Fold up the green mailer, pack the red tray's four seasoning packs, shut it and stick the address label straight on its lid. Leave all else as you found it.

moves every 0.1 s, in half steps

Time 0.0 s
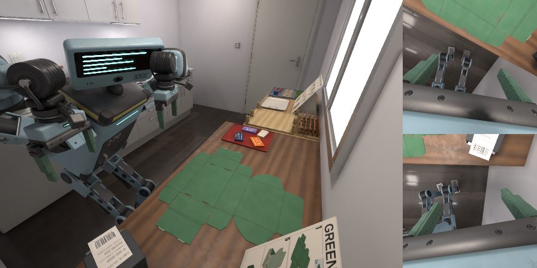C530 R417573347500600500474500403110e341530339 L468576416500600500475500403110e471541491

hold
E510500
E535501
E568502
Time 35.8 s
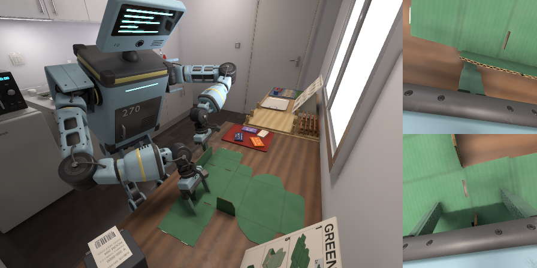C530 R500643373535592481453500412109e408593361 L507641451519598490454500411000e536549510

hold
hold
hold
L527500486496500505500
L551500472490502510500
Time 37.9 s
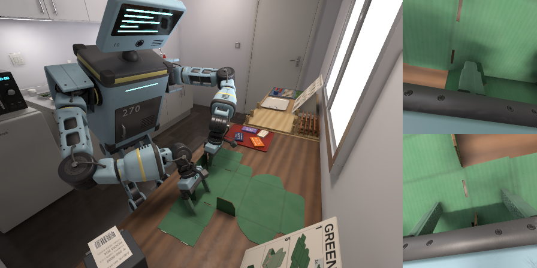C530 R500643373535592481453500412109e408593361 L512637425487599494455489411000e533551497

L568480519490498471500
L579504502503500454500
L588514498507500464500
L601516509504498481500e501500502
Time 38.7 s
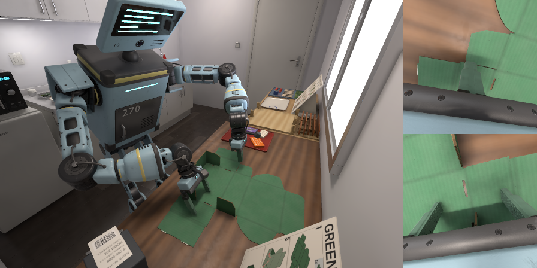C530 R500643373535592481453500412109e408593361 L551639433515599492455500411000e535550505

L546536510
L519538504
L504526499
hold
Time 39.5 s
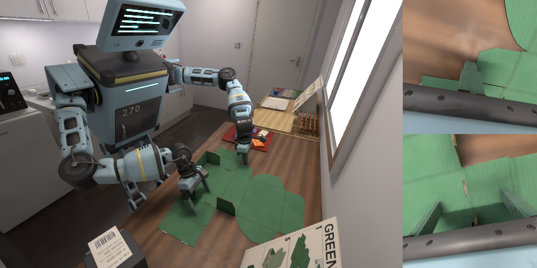C530 R500643373535592481453500412109e408593361 L556645434516598493454501411000e535555504

hold
L498498489
L498492489
L497482488e501484497
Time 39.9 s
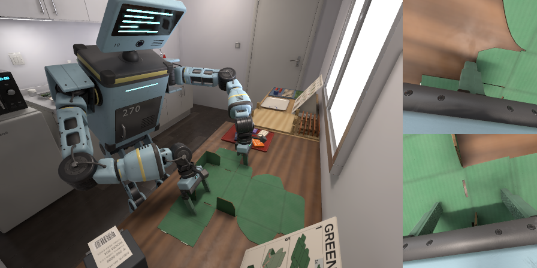C530 R500643373535592481452500412109e408593361 L556645433516598493454501411000e535555504

L494474485e499478496
L491466480
L486458473
L481456462
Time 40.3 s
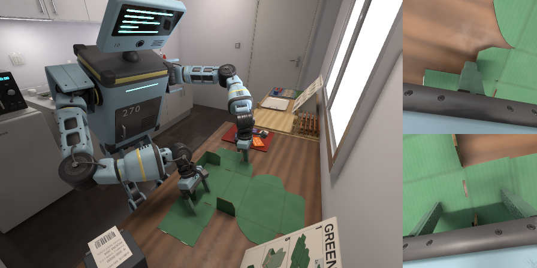C530 R500643373535592481452500412109e408593361 L556637431516598493454501411000e535550503

L476458454
L474468448
L474482448
L479496456
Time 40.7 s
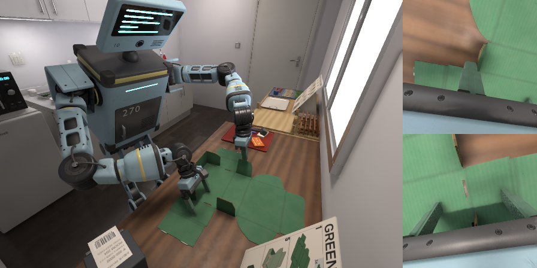C530 R500643373535592481452500412109e408593361 L550629422516598492454500411000e533547497

L483504461e487500463
L482514459
L478520454
L478530454
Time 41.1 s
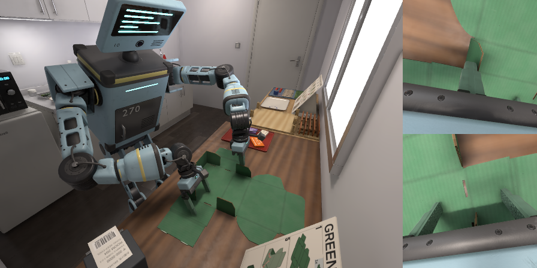C530 R500643373535592481452500412109e408593361 L546631413515598492454500411000e529549488

L481536458
L485540467
L491540477
L496538483
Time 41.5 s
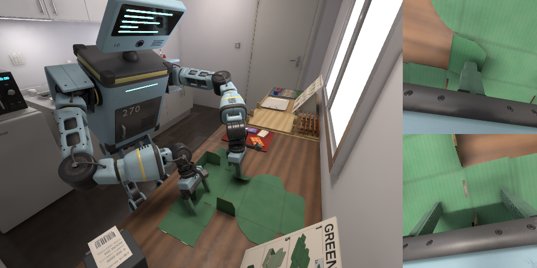C530 R500643373535592481452500412109e408593361 L542639406515598492454500411000e525555481

L499534491
L501520494
L505506497
L515480494e499484498
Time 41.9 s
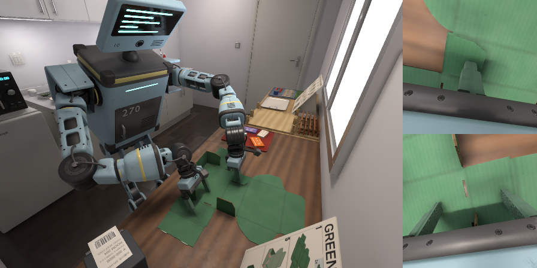C530 R500643373535592481452500412109e408593361 L541643404515598492454500411000e524558479

L533458492e500476500
L555464484499500498500e493492490
L570490481498500497500
L571508490498500497500
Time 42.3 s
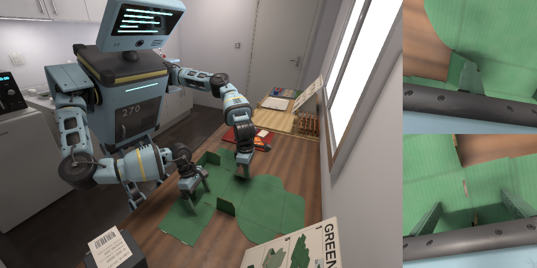C530 R500643373535592481452500412109e408593361 L552636402517598491454500411000e522557476

L563516510499500496500
L543518531
L524518542
L510512529
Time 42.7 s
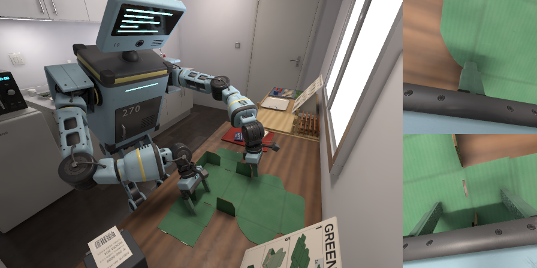C530 R500643373535592481452500412109e408593361 L561639408519598491454500411000e525560480

hold
L502504499
hold
hold
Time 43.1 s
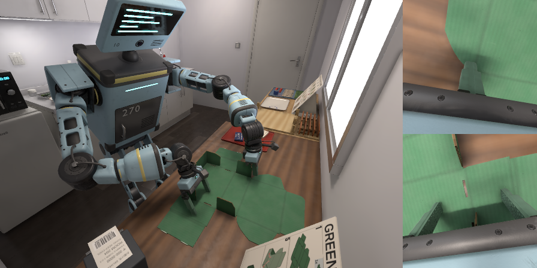C530 R500643373535592481452500412109e408593361 L561640409519598491454500411000e526560482

hold
L494492502
L485482506
L482470510497502495500e517458525
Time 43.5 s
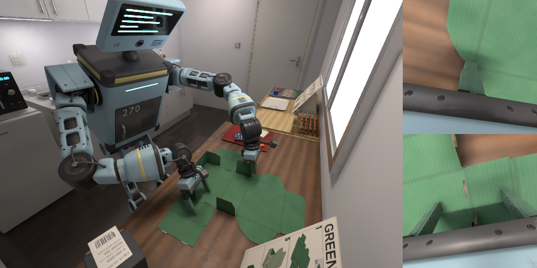C530 R500643373535592481452500412109e408593361 L559637410520598490454500411000e527557484

L479466512496502491500
L471464515495500489500
L464466518492500488500
L457472522494500487500
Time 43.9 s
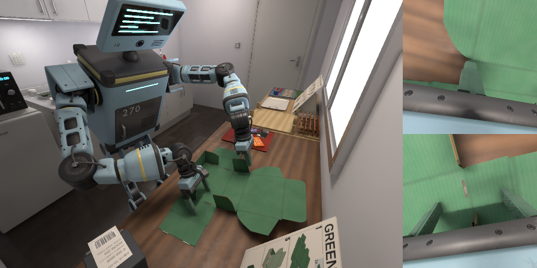C530 R500643374535592481454500411110e408593361 L553628413529594484453500412000e530547491

L452480526495500489500
L446496527495500489500
L447508529496500491500e501478512
L449518528497500492500
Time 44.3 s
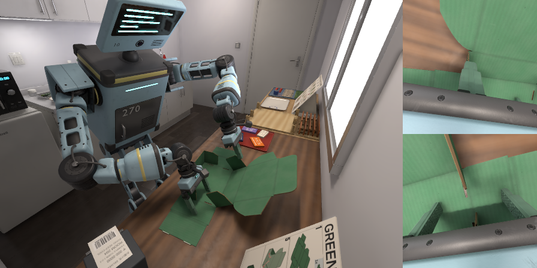C530 R500643374535592481454500411110e408593361 L543622418540589478453499412000e531538497

L456526525498500494500
L464534522501500497500
L474540518502500499500e506526501
L488540511503498501500e506526501
